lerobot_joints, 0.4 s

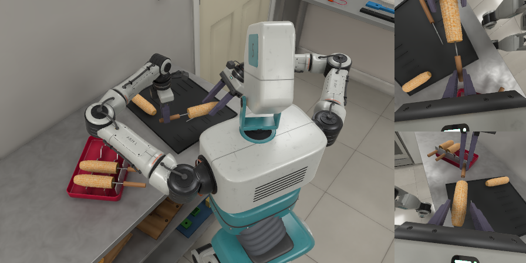R joints 94 50 -94 106 -62 50 -38, 463 -46 126, 6 70 -71, 100 -9 0, 61. L joints 106 32 -97 93 104 -91 -35, 478 136 130, 0 0 -100, -100 9 0, 15. Torso joints 329. Base. Camera -488 435 1134, 62 -28 -73, -42 -91 -2
{"right_j1.pos": 94.0, "right_j2.pos": 49.9, "right_j3.pos": -94.1, "right_j4.pos": 106.4, "right_j5.pos": -61.6, "right_j6.pos": 50.2, "right_j7.pos": -38.4, "right_grip.pos": 48, "left_j1.pos": 106.4, "left_j2.pos": 31.8, "left_j3.pos": -97.0, "left_j4.pos": 93.3, "left_j5.pos": 103.8, "left_j6.pos": -91.0, "left_j7.pos": -34.7, "left_grip.pos": 12, "t1.pos": 329.4, "forward.pos": 0.0, "left.pos": 0.0, "turn_left.pos": 0.0}

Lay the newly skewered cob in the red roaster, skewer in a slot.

{"right_j1.pos": 95.0, "right_j2.pos": 51.6, "right_j3.pos": -93.3, "right_j4.pos": 106.7, "right_j5.pos": -60.3, "right_j6.pos": 52.0, "right_j7.pos": -38.9, "right_grip.pos": 48, "left_j1.pos": 107.5, "left_j2.pos": 43.4, "left_j3.pos": -98.8, "left_j4.pos": 94.8, "left_j5.pos": 102.9, "left_j6.pos": -92.3, "left_j7.pos": -41.0, "left_grip.pos": 0, "t1.pos": 329.2, "forward.pos": 0.0, "left.pos": 0.1, "turn_left.pos": 0.0}
